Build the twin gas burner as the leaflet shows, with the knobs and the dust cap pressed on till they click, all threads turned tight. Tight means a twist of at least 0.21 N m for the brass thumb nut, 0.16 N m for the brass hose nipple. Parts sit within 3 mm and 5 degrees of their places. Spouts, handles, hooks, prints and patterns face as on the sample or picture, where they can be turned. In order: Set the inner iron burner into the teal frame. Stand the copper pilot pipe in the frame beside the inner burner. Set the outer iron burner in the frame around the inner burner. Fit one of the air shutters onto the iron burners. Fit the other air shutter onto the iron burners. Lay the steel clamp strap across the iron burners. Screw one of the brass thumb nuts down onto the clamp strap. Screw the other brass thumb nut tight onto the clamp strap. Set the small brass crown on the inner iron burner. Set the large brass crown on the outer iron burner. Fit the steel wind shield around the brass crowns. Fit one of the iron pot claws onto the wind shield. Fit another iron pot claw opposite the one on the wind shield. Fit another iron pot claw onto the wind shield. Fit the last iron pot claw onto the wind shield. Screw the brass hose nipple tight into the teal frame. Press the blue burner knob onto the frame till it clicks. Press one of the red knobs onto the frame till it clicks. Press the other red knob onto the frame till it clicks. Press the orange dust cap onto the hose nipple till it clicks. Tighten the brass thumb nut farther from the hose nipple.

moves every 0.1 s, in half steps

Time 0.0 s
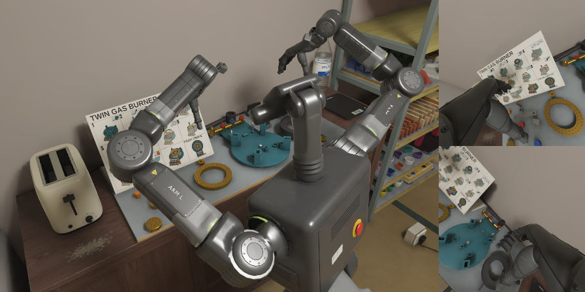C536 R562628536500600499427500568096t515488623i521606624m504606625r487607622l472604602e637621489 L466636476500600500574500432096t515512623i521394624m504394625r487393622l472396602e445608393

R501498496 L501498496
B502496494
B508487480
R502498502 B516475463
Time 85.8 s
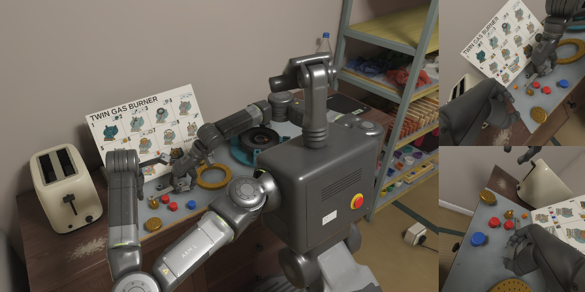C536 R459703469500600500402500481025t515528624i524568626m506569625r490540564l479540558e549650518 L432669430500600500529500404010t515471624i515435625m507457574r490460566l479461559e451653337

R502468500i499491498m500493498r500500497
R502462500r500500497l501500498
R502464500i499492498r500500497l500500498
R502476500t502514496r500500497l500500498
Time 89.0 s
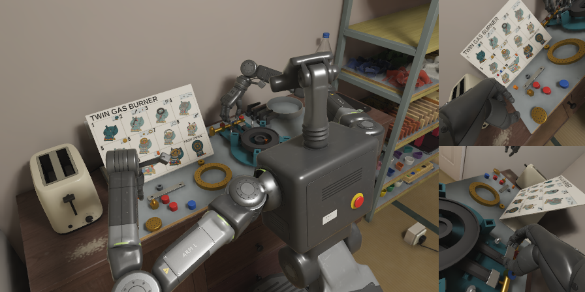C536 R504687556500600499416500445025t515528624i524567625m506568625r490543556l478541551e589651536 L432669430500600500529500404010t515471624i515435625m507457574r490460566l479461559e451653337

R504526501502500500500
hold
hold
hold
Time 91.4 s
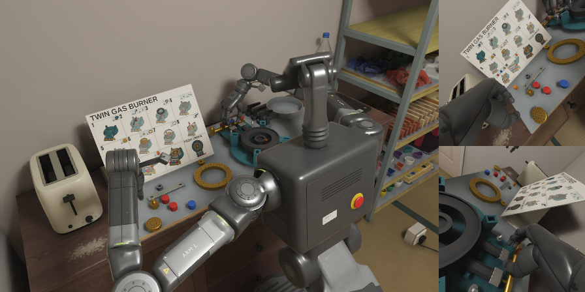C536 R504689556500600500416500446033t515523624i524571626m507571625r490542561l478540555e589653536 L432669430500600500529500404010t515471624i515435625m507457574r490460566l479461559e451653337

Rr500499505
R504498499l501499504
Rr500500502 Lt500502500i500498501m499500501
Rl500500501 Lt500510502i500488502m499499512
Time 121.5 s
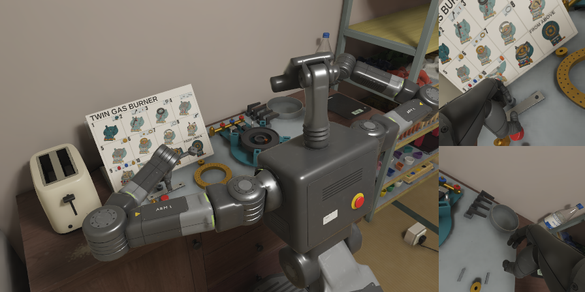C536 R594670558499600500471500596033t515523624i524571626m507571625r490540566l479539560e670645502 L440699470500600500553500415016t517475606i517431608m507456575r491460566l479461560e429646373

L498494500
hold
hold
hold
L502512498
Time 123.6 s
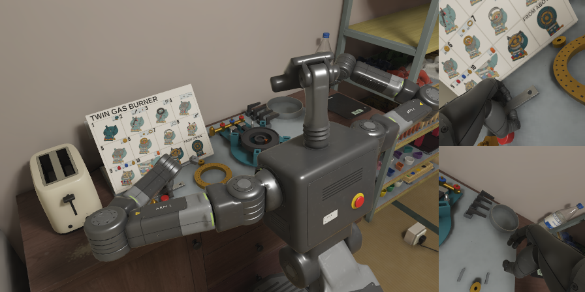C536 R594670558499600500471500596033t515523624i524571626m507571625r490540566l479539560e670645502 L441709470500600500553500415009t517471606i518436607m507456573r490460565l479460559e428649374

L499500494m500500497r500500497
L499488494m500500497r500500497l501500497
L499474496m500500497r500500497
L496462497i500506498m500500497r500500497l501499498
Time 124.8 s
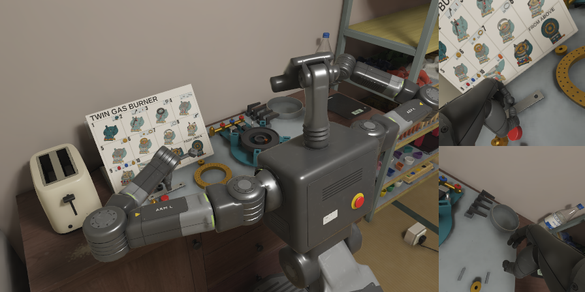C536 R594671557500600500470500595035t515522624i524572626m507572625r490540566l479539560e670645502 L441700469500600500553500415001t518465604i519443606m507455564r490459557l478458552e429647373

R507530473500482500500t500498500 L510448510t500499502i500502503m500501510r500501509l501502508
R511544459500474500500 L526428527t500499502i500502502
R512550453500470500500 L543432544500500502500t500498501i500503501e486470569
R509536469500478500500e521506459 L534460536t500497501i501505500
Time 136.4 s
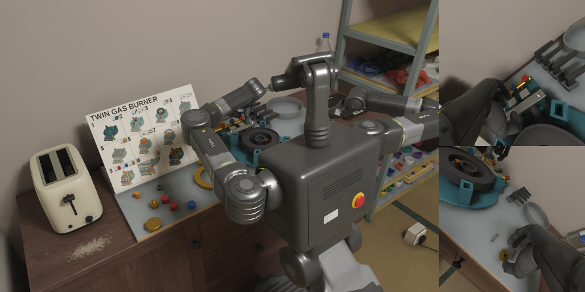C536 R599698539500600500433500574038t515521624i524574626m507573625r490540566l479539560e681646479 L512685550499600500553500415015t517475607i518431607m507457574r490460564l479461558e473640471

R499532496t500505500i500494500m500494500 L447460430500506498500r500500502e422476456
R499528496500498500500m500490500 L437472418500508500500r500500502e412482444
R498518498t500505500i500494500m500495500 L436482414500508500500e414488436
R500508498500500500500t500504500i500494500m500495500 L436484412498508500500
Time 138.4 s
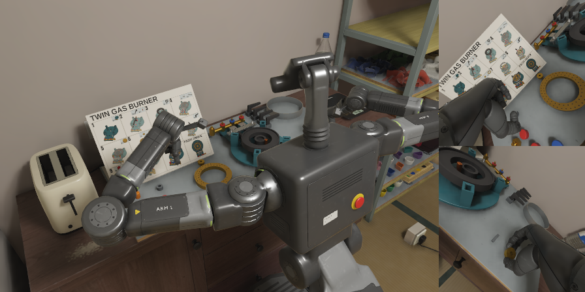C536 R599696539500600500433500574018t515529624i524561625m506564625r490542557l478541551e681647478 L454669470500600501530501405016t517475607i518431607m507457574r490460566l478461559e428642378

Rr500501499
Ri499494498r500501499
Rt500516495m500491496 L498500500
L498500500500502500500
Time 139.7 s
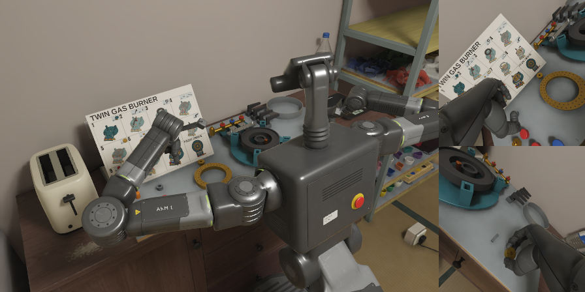C536 R599696539500600500433500574018t515529624i524561625m506564625r490543556l478541551e681647479 L454669470500600500529500404016t517475607i518431607m507457574r490460566l478461559e428642378

R491460503t500514496
R468444509500502500500
R440438518500504500500t501516495m499490496
R414452526500506500500t501517495i498494498
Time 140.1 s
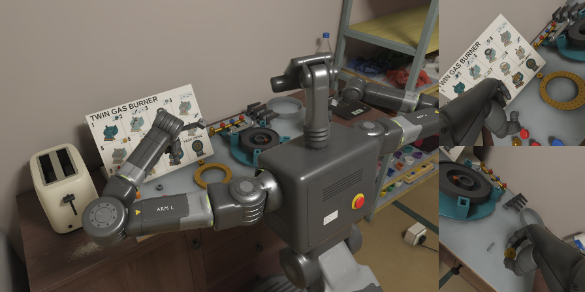C536 R593686541500600500434500575018t515529624i524561625m506564625r490543556l478541551e678647487 L454669470500600500529500404016t517475607i518431607m507457574r490460566l478461559e428642378

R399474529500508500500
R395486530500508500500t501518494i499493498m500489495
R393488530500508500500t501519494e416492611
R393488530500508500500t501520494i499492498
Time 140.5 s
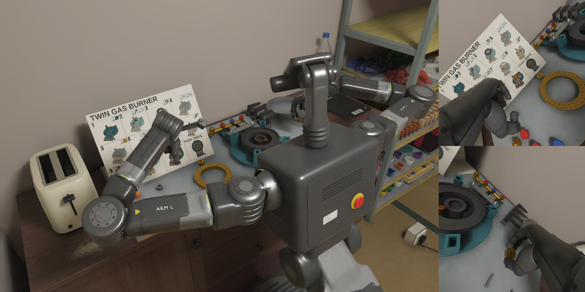C536 R571682547500600499438501578018t515529624i524561625m506564625r490543556l478541551e663646510 L453669470500600500529500404016t517475607i518431607m507457574r490460566l478461559e428642378

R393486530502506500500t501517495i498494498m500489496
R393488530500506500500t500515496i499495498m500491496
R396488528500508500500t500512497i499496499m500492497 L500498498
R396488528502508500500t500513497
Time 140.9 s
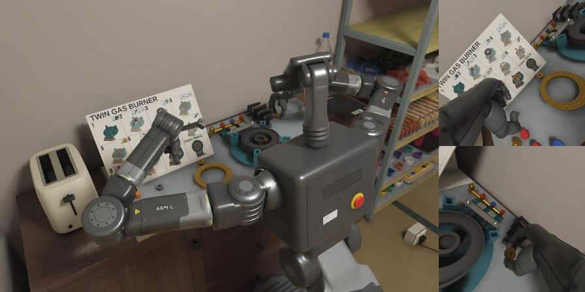C536 R549680553501600499442501582019t515529624i524561625m507564625r490543556l478541551e641644527 L453669470500600500529500404016t517475607i518431607m507457574r490460566l478461559e428642378

R396488528502506500500t501515496i499495499m499491497e396488547
R400498527502506502500t501516495i499495498m499490496e396490537
R410512525502506502500t501514496m499491496e408498527
R445528515t500512497i499496499m500492497
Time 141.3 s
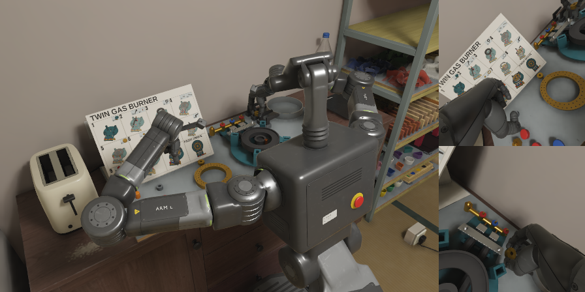C536 R528680559500600500446501584018t515529624i523561625m506564625r490543556l478541551e620643535 L453669470500600500529500404016t517475607i518431607m507457574r490460566l478461559e428642377

R477536506500502500500
R498526502t500514496m500491497
Rt500509497i500498499m499493497
Rt500508498m499494498
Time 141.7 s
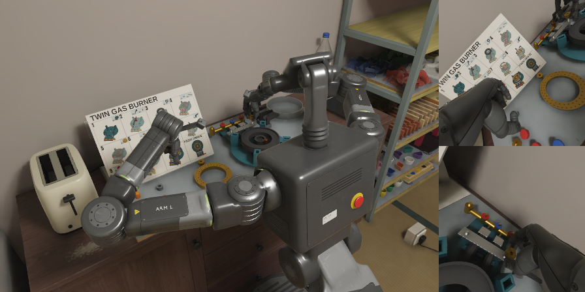C536 R525686560500600499447501585019t514529624i523561625m507564626r490543556l478541551e617645536 L453669470500600500529500404016t517475607i518431607m507457574r490460566l478461559e428642377

Rt500507498i500499499
Rt500511497i499497499m500493497
Rt501514496i499496499m500491496
Ri499495499
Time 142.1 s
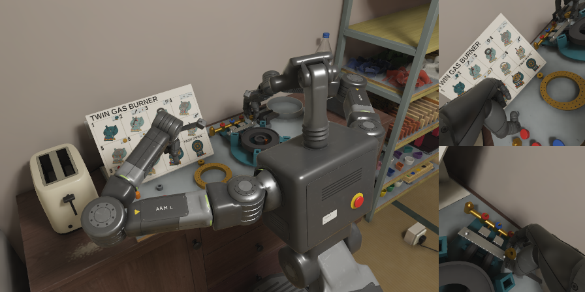C536 R525686560500600499447501585019t514529624i523561625m506564625r490543556l478541551e617645536 L453669470500600500529500404016t517475607i518431607m507457574r490460566l478461559e428642377

R504496499t501514496
Rm500491496
hold
hold
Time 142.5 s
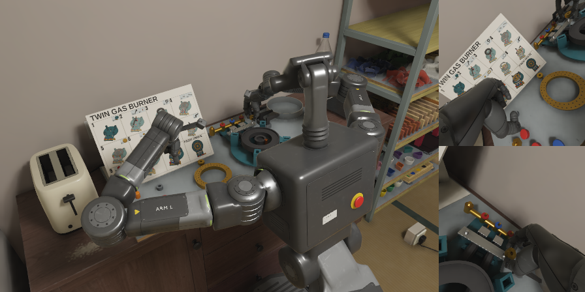C536 R525686560500600499447501585018t515529624i523561625m507564625r490543556l478541551e618645536 L453669470500600500529500404016t517475607i518431607m507457574r490460566l478461559e428642377

R502508498
R502518500
R502522500
R502518500
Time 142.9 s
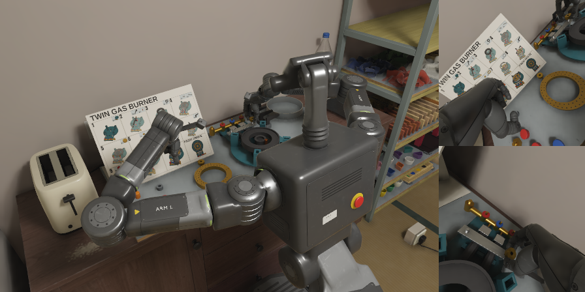C536 R525689560500600500447501585018t515529624i523561625m507564625r490543556l478541551e618646536 L453669470500600500529500404016t517475607i518431607m507457574r490460566l478461559e428642377

R502514498
hold
Rt500516496m499490497
Rt500518495i499494498m499489496
Rt501519494i499493497m499488495
Ri499493498
R504498499t501517495m500489496
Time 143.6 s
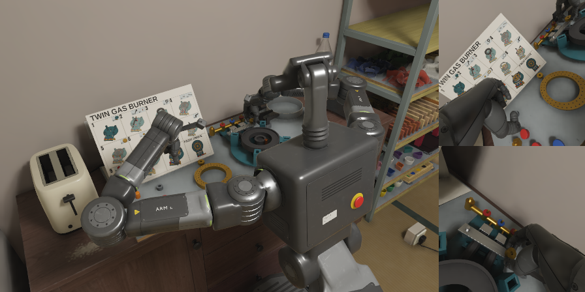C536 R525690560500600500447500585018t515529624i523561625m506564625r490543556l478541551e618647536 L453669470500600500529500404016t517475607i518431607m507457574r490460566l478461559e428642377

R506498499500516500500
R506498501500544500500i499494498
R504500501500566500500t500508498i499497499m499494498e450492507
R504500499500574500500t499500500i500499500m499500500
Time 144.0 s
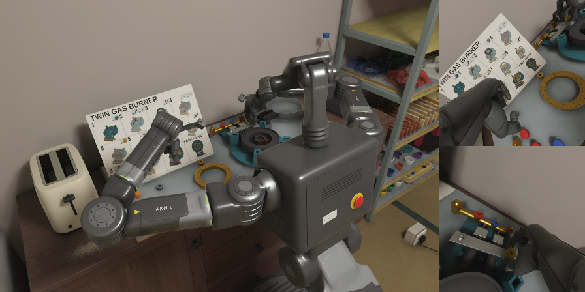C536 R525690561500600500470500595018t515529624i524561625m507564625r490543556l478541551e613647537 L453669470500600500529500404016t517475607i518431607m507457574r490460566l478461559e428642377

R504500499500558500500t500499500i500501500m500501500
R504500499500530498500t500498500i500501500m500501500
R501500506t500498500i500502500m500501500
R497500520500502500500t500497500i499502500m500502500
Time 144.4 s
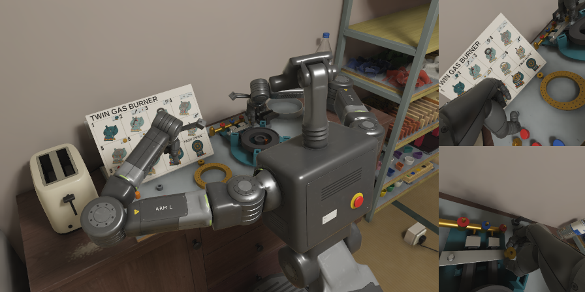C536 R525691561500600500496500600023t515526624i524564626m506567626r490543556l478541551e606646537 L453670470500600500529500404016t517475607i518431607m507457574r490460566l478461559e428642377

R492500525t500495500i500508500m500505500r500499504l500499503
R490498521t501497500i500507500
R491498517r500498507l501498506
R493498515t502506499l501499503
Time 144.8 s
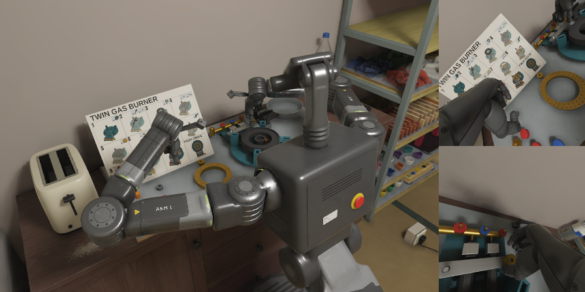C536 R523691565500600499497501600042t514514625i524571626m506571626r490541561l478540555e604647537 L453669470500600500529500404016t517475607i518431607m507457574r490460566l478461559e428642377

R498498514t502509499r500500503l500500503
R502498514t501511499r500500502l500500502
R503498517t500513499r500500502l501499502
R505498517t498514499l501500502
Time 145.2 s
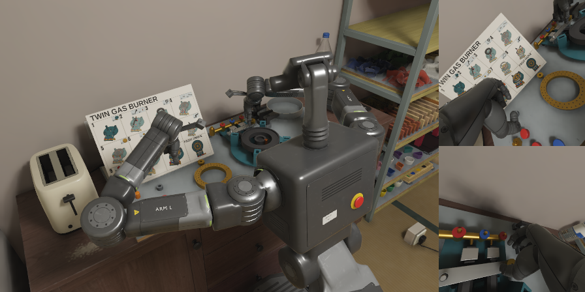C536 R522691567500600499497501600041t519515625i524571626m506571626r490541565l478539558e603647537 L453670470500600500529500404016t517475607i518431607m507457574r490460566l478461559e428642377

R509496516t496515498r500500501
R514496515l500500501
R516496511t493509498
R519496509t491506499
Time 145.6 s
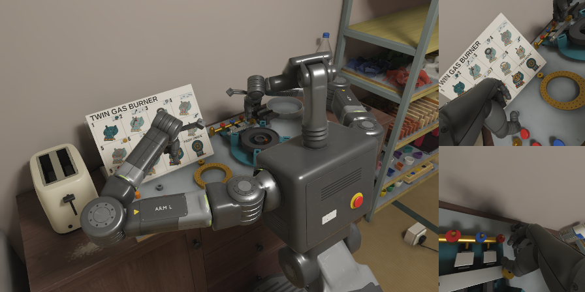C536 R523691570500600500497500600027t520529623i524571626m506571626r490541566l479539560e604647537 L453670470500600500529500404016t517475607i518431607m507457574r490460566l478461559e428642377

R518498503t491500500
R516498499t492496500
R513500494t494492501
R512500492t496490501
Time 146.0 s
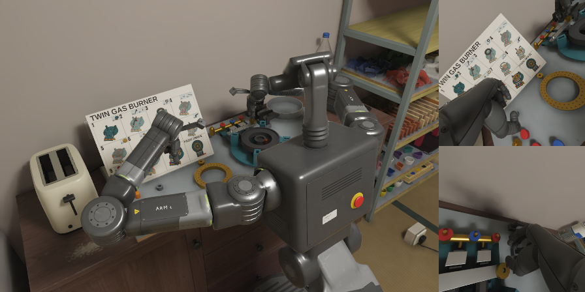C536 R526691570500600500497500600024t512533622i524571626m506571626r490541566l479539560e606647537 L453669470500600500529500404016t517475607i518431607m507457574r490460566l478461559e428642377

R510500490t498488502e510494500
R509498485t499486502
R507498483t501485502
R501500480t503485502
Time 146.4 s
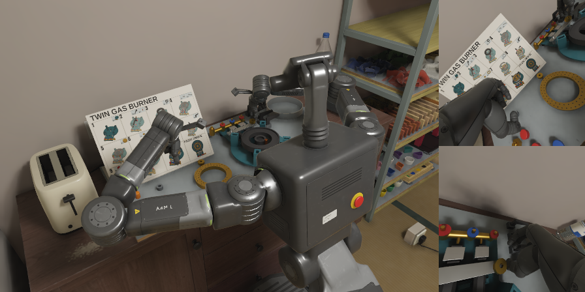C536 R528691569500600500497500600029t509527623i524571626m506571626r490541566l479539560e609646537 L453669470500600500529500404016t517475607i518431607m507457574r490460566l478461559e428642377

R498500479t505486502
R495498481t506489502
R493498484t508494501
R490498486t508499501
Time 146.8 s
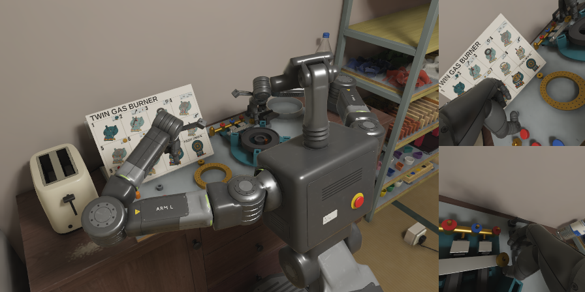C536 R528691566500600500497500600043t511513625i524571626m506571626r490541566l479539560e608646537 L453669470500600500529500404016t517475607i518431607m507457574r490460566l478461559e428642377

R490498488t507503500
R491496492t504505500
R490496496t503506500
R490498498t502507500
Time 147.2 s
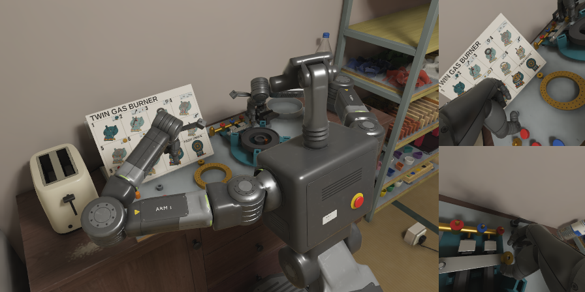C536 R526691564500600500496500600042t518514625i524571626m506571626r490541566l479539560e606646537 L453669470500600500529500404016t517475607i518431607m507457574r490460566l478461559e428642377

R490498500t500508499
R491498505t499508499
R493498507t499508499
R496498511t499509499
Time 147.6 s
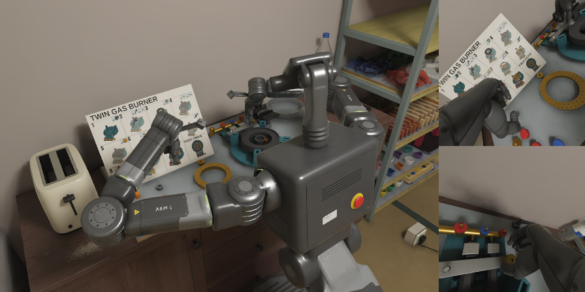C536 R523691564500600500496500600039t517517625i524571626m506571626r490541566l479539560e604647537 L453669470500600500529500404016t517475607i518431607m507457574r490460566l478461559e428642377

R498498514t499510498
R499498516t498511498
R503498517
R507498516t496510498
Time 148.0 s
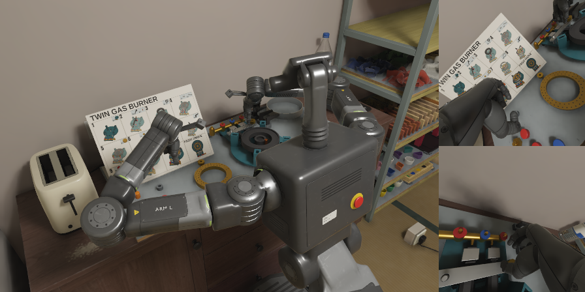C536 R522691567500600500497500600034t519522624i524571626m506571626r490541566l479539560e603647537 L453670470500600500529500404016t517475607i518431607m507457574r490460566l478461559e428642377

R512498514
R514498515t494506499
R514498511t492503500
Rt491500500
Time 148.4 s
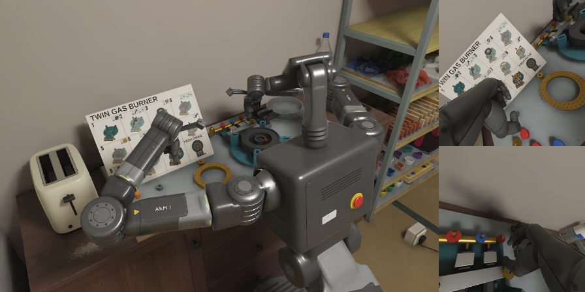C536 R523691569500600500497500600026t519530623i524571626m506571626r490541566l479539560e603647537 L453669470500600500529500404016t517475607i518431607m507457574r490460566l478461559e428642377

Rt491496501
Rt492493501
Rt493491501
Rt493489501
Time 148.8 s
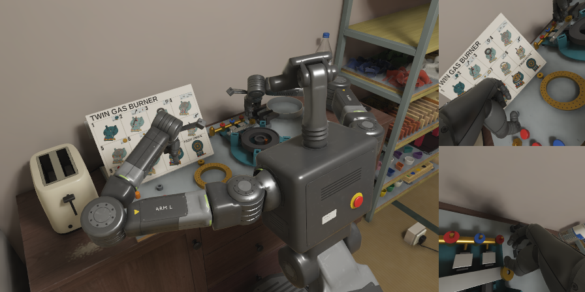C536 R523691570500600500497500600025t516531623i524571626m506571626r490541566l479539560e604647537 L453670470500600500529500404016t517475607i518431607m507457574r490460566l478461559e428642377

R510500500t493487501
R516500501t493486501
R518500499t493485501
R519500495t493484501
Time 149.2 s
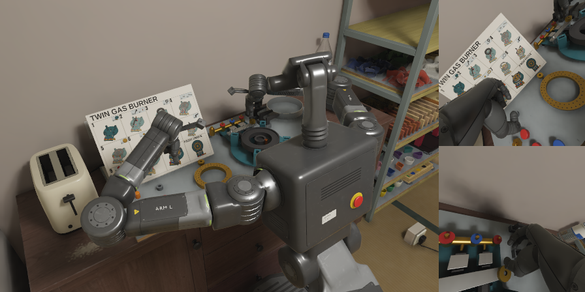C536 R525690571500600500497500600027t515529623i524571626m506571626r490541566l479539560e605647537 L453670470500600500529500404016t517475607i518431607m507457574r490460566l478461559e428642377

R518502491t493483501
R515502486t493481501
R511502484t496481501
R507502481t500481502
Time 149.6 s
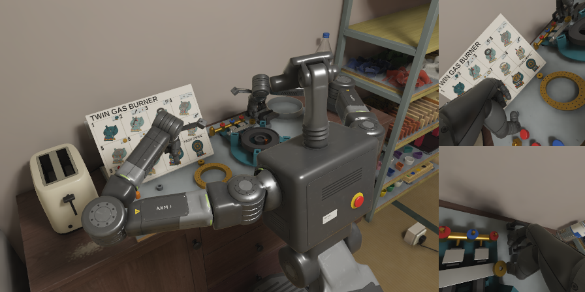C536 R528690570500600500497500600037t506519623i524571626m506571626r490541566l479539560e608647537 L454669470500600500529500404016t517475607i518431607m507457574r490460566l478461559e428642377

R503502480t504485502
R501500482t507491501
R498500486t508498501
R500498488t506503500
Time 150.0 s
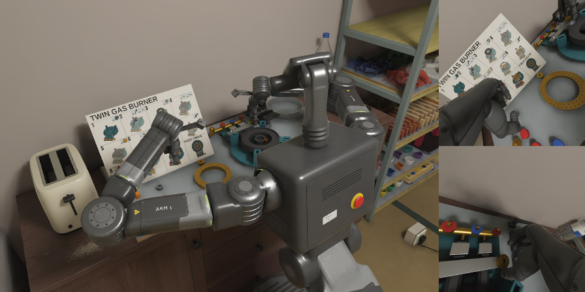C536 R528691566500600500497500600048t512508625i524571626m506571626r490541566l479539560e608647537 L453669470500600500529500404016t517475607i518431607m507457574r490460566l478461559e428642377

R498498487t505507500e498492500
R496498487t504508500
R492496488t504509500
R491498492t504509499
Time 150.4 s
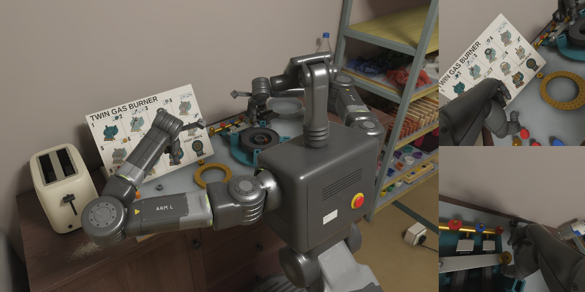C536 R527691564500600500496500600042t515515625i524571626m506571626r490541566l479539560e607646537 L453669470500600500529500404016t517475607i518431607m507457574r490460566l478461559e428642377

R490498496t504510499
R492498501t502509499
R491498503t502509499
R491498507t502510499
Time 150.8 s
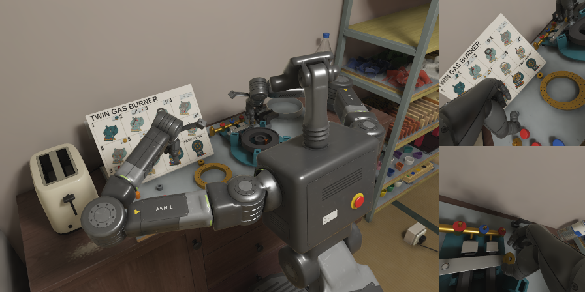C536 R524691564500600500496500600039t516517625i524571626m506571626r490541566l479539560e605646537 L453669470500600500529500404016t517475607i518431607m507457574r490460566l478461559e428642377

R492498509t502511499
R494498513t502512499
R498498514t500512498
R502498514
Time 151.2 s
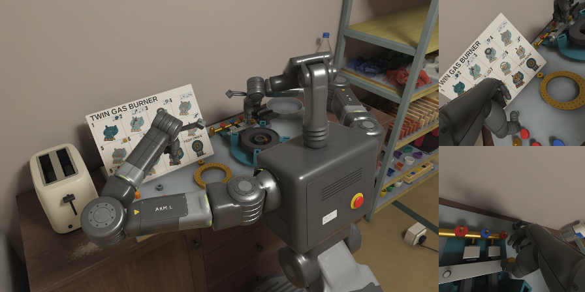C536 R522691566500600500496500600034t519522624i524571626m506571626r490541566l479539560e603646537 L453670470500600500529500404016t517475607i518431607m507457574r490460566l478461559e428642377

R505498517t497509498
R509498516t496507499
R512498514t494505499
R512500512t493502500
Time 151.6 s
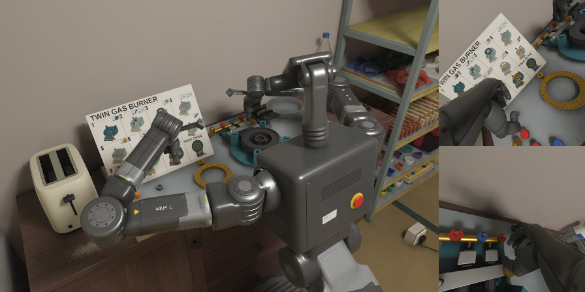C536 R522691569500600500497500600027t520529623i524571626m506571626r490541566l479539560e603646537 L453669470500600500529500404016t517475607i518431607m507457574r490460566l478461559e428642377

R514500511t492499500
R517500509t492496500
R517500505t493494501
R518500501t493492501
